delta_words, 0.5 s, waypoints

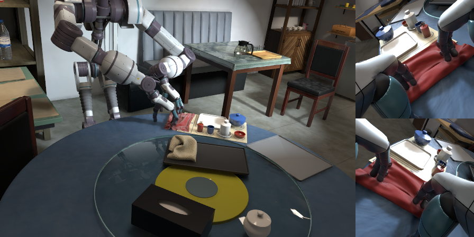R -7 769 1565, -5 99 11, 99 6 -9, 75, tips 22 10 153, 30 105 155, 6 106 154. L 19 770 1705, -8 99 -6, -95 -6 30, 75, tips 21 -10 153, 30 -106 155, 6 -106 154. Base. Camera 794, 4 43 90, 100 -9 0

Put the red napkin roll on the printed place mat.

R left 13 down 1 away 1 tipaway 0 close 1t500500500i500500500m500500500 L left 12 down 1 away 1 tipaway 0 close 1t500500500i500501500m500500500 B500500500
